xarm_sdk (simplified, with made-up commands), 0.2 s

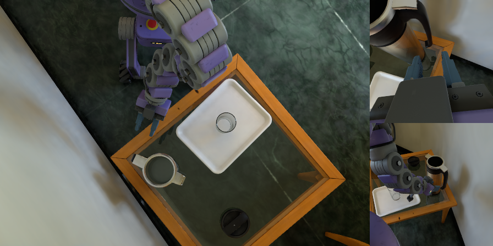R 511 -26 652, 68 -25 -69, -32 -95 2, 38. Base. Camera 629 117 2187, -9 -1 -100, -6 100 -1
arm.set_servo_cartesian([510.9, -25.5, 651.5, 178.0, -46.6, -16.9])
arm.set_gripper_position(343)
base.move(0.0, 0.0, 0.0)

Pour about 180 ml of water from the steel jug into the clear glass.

arm.set_servo_cartesian([504.7, -20.4, 626.9, 179.0, -50.5, -19.1])
base.move(0.0, 0.1, 0.0)
